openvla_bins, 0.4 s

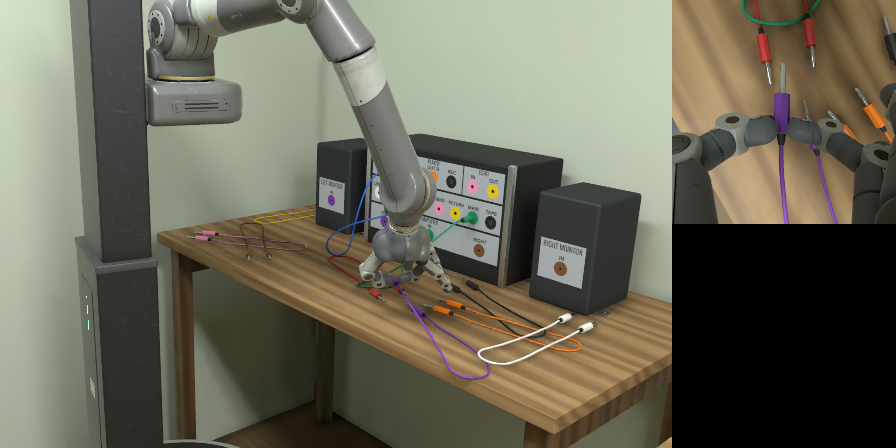R 127 121 1556, -1 66 75, 98 -13 13, 7, tips 0 -18 158, 30 95 176, 0 12 160, -30 103 172. Camera 599, 3 -96 -27

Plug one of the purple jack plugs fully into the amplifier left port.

106 73 173 109 144 132 0 128 130 126 128 130 127 128 126 125 128 124 130
